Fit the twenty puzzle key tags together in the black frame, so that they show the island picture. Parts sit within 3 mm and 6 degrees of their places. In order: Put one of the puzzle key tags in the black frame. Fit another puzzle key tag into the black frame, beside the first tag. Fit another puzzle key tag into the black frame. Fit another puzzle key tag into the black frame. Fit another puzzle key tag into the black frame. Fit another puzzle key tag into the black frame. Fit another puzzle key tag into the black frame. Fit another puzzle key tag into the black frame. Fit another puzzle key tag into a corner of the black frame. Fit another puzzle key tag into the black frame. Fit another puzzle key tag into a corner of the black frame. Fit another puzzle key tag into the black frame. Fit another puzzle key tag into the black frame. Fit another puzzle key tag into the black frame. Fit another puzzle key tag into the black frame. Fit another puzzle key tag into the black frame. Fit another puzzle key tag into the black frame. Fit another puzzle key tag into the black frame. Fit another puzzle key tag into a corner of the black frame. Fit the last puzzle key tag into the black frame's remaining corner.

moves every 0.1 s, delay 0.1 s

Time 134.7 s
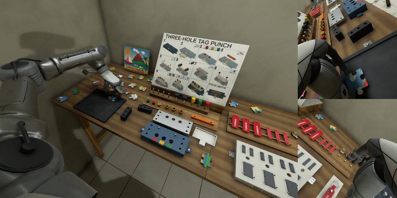C542 R645583271500600500534500594104t509490633i525612635m507613635r489613631e633515162 L450628400497600491409501541027t515479622i517419624m507453580r489456571e397560341 E528542

L500486499
L500492499
hold
hold
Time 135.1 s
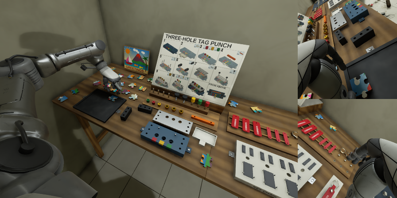C542 R645583271500600500534500594104t509490633i525612635m507613635r489613631e633515162 L449622400497600491409501541031t514482622i516417624m507453580r489456571e396557341 E528542

hold
L509500514502498499500
L517501530504496499500
L524503541505495499500e540510524
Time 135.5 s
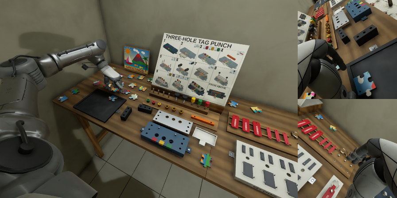C542 R645583271500600500534500594104t509490633i525612635m507613635r489613631e634515163 L452623405498600492408501540031t514482622i517417624m507453580r489456571e398558342 E528542

L526503544506495499500
L522501538505495499500
L516500528504496500500
L508499515504498500500
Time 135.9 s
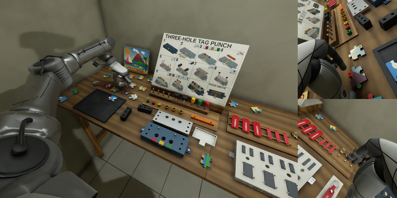C542 R645583271500600500534500594104t509490633i525612635m507613635r489613631e633515162 L461624421500600497406501533031t514482622i517417624m507453580r489456571e415562350 E528542

hold
hold
hold
L506508491500501500500
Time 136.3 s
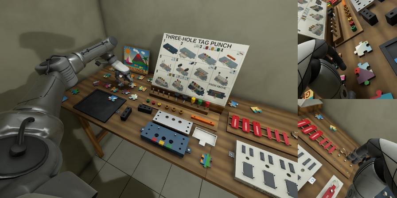C542 R645583271500600500534500594104t509490633i525612635m507613635r489613631e633515162 L463624424500600500405500532031t514482622i517417624m507453580r489456571e419562352 E528542

L511516484
L509519486500501500500
L504516492500501500500
L501512496
